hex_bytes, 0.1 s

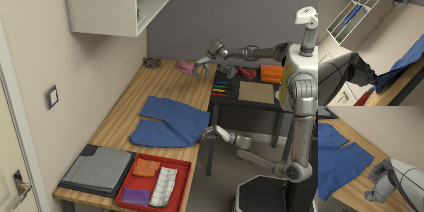R 288 973 1945, 13 99 -3, -96 14 24, 39, tips 14 24 134, 25 78 135, 6 79 135, -12 79 132. L 262 1138 1499, -85 51 10, 46 83 -31, 0, tips 18 -46 135, 27 -56 136, 8 -54 135, -11 -51 132. Base. Camera 1195, 0 53 85, 100 0 0

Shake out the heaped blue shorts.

800800800800800800A0B80080080080080080080080080080080080081979F7CA8387A189CFFF800800800800800800800800800800800800800800800
